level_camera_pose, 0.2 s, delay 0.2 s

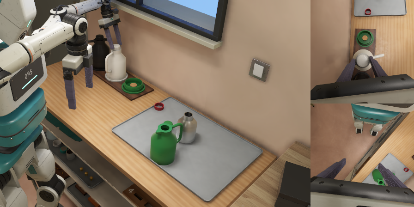R -224 673 985, 0 100 0, 25 0 97, 128. L -186 882 1821, 27 94 -19, -59 0 -81, 57. Base. Camera 1107, 3 58 82, 100 -5 0
R444668496500600500525500597128 L454720705527594481441500419057 B500500500

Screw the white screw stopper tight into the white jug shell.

L454721705533594503509500400057
